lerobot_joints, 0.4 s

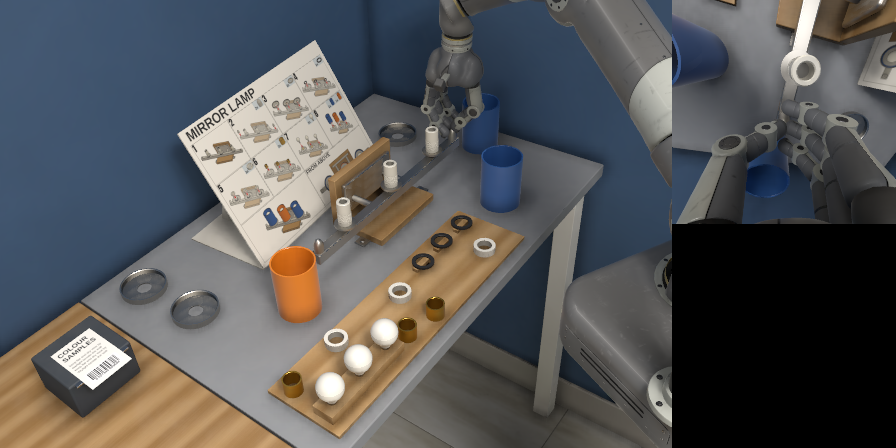R joints 7 59 6 58 -24 72 -59, 786 -51 108, 4 2 -100, 81 59 4, 0, tips 0 -8 175, 30 5 177, 0 12 178, -30 2 177. Torso joints 814. Base. Camera -407 665 948, 74 -26 -62, -40 -91 -9
{"j1.pos": 7.2, "j2.pos": 59.0, "j3.pos": 5.6, "j4.pos": 58.1, "j5.pos": -24.0, "j6.pos": 71.9, "j7.pos": -58.7, "grip.pos": 0, "thumb_x.pos": 0.0, "thumb_y.pos": -8.1, "thumb_z.pos": 174.7, "index_x.pos": 30.3, "index_y.pos": 5.3, "index_z.pos": 176.9, "middle_x.pos": 0.0, "middle_y.pos": 11.5, "middle_z.pos": 178.0, "ring_x.pos": -30.3, "ring_y.pos": 2.5, "ring_z.pos": 177.0, "t1.pos": 813.7, "forward.pos": 0.0, "left.pos": 0.0, "turn_left.pos": 0.0}

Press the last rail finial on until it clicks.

{"j1.pos": 6.7, "j2.pos": 55.8, "j3.pos": 5.3, "j4.pos": 57.8, "j5.pos": -25.1, "j6.pos": 76.6, "j7.pos": -60.2, "grip.pos": 6, "thumb_x.pos": 0.0, "thumb_y.pos": -16.3, "thumb_z.pos": 174.5, "index_x.pos": 30.3, "index_y.pos": 14.5, "index_z.pos": 176.9, "middle_x.pos": 0.0, "middle_y.pos": 19.0, "middle_z.pos": 177.2, "ring_x.pos": -30.3, "ring_y.pos": 13.9, "ring_z.pos": 177.0, "t1.pos": 813.4, "forward.pos": 0.1, "left.pos": 0.0, "turn_left.pos": 0.0}
